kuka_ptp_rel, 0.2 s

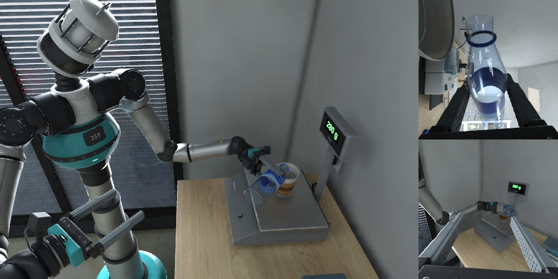R joints 36 38 -7 91 -53 88 -54, 407 -119 428, -5 100 -7, 100 4 -5, 80. L joints 15 9 37 86 -97 60 21, 537 324 261, 93 -36 5, -1 13 99, 54. Torso joints 442. Camera 812 -308 891, -54 61 -58, 75 66 0

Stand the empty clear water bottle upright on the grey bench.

L: PTP_REL {A1 -1.11, A2 1.29, A3 -2.15, A4 1.88, A5 -3.25, A6 -0.91, A7 -3.46}
L: GRIP(49.2)
